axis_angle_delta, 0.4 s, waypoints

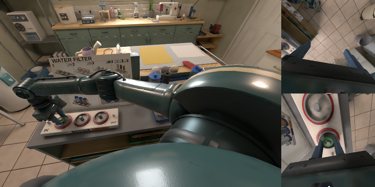R 564 32 937, 0 0 -100, -77 64 0, 33. L 330 419 1206, 0 0 -100, 0 100 0, 110. Base. Head -45 46. Camera 86 -57 1403, 49 -49 -72, -71 -71 0

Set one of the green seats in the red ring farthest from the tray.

right position: 0.0 0.0 0.0; rotation: 0.02 0.00 -1.00 0.5; gripper: 4.4
left position: 0.0 0.0 0.0
head: 0.1 0.0
